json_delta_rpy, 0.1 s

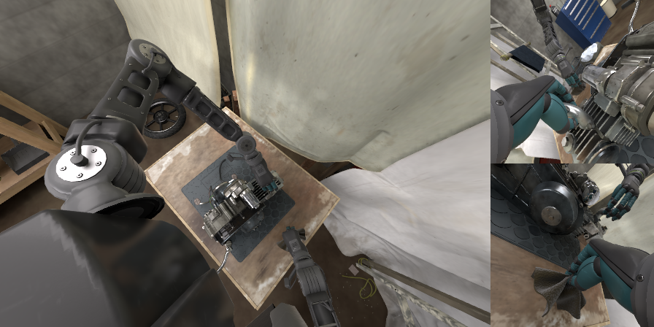R 343 -87 82, 31 3 -95, 16 98 9, 0, tips 11 40 124, 22 51 126, 3 53 128, -12 47 122. L 368 151 194, 24 -19 -95, 18 97 -15, 21, tips 10 -31 123, 20 -65 125, 3 -69 125, -14 -84 121. Base. Camera 192 47 889, 21 31 -93, 83 -56 0

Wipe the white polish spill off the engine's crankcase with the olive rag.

{"right": {"position": {"x": 2.5, "y": -0.3, "z": -11.2}, "rotation": {"roll": -0.3, "pitch": -0.3, "yaw": 0.1}}, "left": {"grip": 0.06}}
